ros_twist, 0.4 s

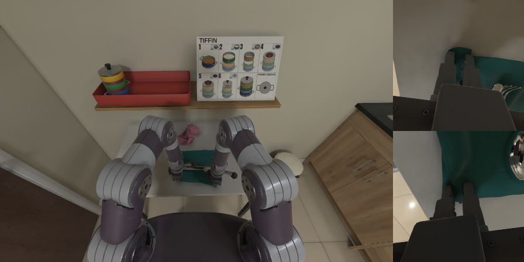R 363 -104 13, 0 0 -100, 100 -6 0, 15. L 385 101 14, -1 0 -100, 100 1 -1, 13. Base. Head 0 48. Camera 19 0 833, 67 0 -74, 0 -100 0

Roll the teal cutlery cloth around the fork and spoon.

right_twist: {linear: {x: 0.018, y: 0.001, z: -0.001}, angular: {x: -0.01, y: 0.01, z: 0.00}}
right_gripper: {position: 0.002}
left_twist: {linear: {x: 0.018, y: 0.002, z: 0.002}, angular: {x: 0.00, y: 0.01, z: -0.01}}
left_gripper: {position: 0.002}
cmd_vel: {linear: {x: 0.000, y: 0.000}, angular: {z: 0.000}}
head: {pan: 0.00, tilt: 0.00}
